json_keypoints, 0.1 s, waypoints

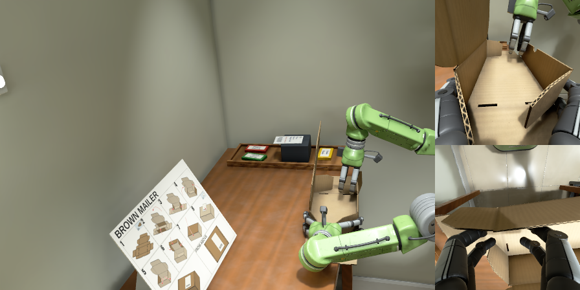R 525 -100 830, 17 0 -99, 3 100 0, 45, tips 18 -30 147, 18 30 147, -18 30 147, -18 -30 147. L 558 98 805, -2 -98 -21, -100 2 0, 126, tips 18 90 134, 18 -76 144, -18 -79 143, -18 90 136. Base. Camera 374 1415 1638, 34 -86 -38, -94 -32 -12
{"right": {"points": [504.3, -99.5, 947.9, 523.8, -132.3, 829.7, 525.8, -67.8, 829.7], "thumb": [18.3, -30.4, 146.9], "index": [18.4, 30.1, 146.7], "middle": [-18.4, 30.3, 146.7], "ring": [-18.4, -30.1, 146.6]}, "left": {"points": [560.5, 215.6, 830.7, 485.1, 99.7, 805.5, 631.2, 96.8, 805.3], "thumb": [18.2, 90.4, 133.8], "index": [18.4, -75.7, 144.3], "middle": [-18.4, -79.2, 143.2], "ring": [-18.4, 90.4, 136.0]}, "base": [0.0, 0.0, 0.000]}

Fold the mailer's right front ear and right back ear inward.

{"right": {"points": [503.7, -107.6, 926.5, 523.6, -130.5, 808.2, 525.0, -85.6, 808.3], "thumb": [18.3, -18.8, 147.0], "index": [18.4, 20.8, 146.7], "middle": [-18.4, 21.1, 146.6], "ring": [-18.4, -20.9, 146.6]}, "left": {"points": [559.4, 215.2, 830.3, 485.2, 98.5, 805.8, 631.3, 97.1, 805.6], "thumb": [18.1, 85.7, 136.8], "index": [18.4, -65.0, 148.3], "middle": [-18.4, -69.8, 147.2], "ring": [-18.4, 71.5, 144.3]}, "base": [0.0, -0.1, 0.000]}
